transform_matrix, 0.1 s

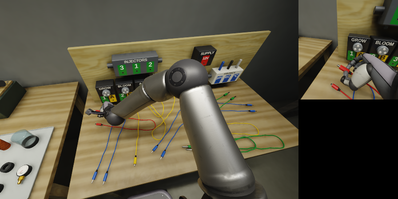R 531 153 108, 18 66 -72, 97 -26 1, 2, tips 15 28 91, 15 47 92, 6 38 52, -9 37 46. Base. Head -12 48. Camera 128 -17 601, 66 -14 -74, -21 -98 0
matrix: 0.185 0.965 0.184 0.531 0.700 -0.261 0.664 0.153 0.689 0.005 -0.724 0.108; gripper: 0.002; thumb: 0.015 0.028 0.091; index: 0.015 0.047 0.092; middle: 0.006 0.038 0.052; ring: -0.009 0.037 0.046
base: 0.000 0.000 0.000
head: -0.209 0.836

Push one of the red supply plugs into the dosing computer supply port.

matrix: 0.241 0.933 0.266 0.512 0.626 -0.359 0.692 0.117 0.741 0.000 -0.671 0.161; gripper: 0.000; thumb: 0.018 0.049 0.077; index: 0.020 0.027 0.077; middle: 0.006 0.038 0.053
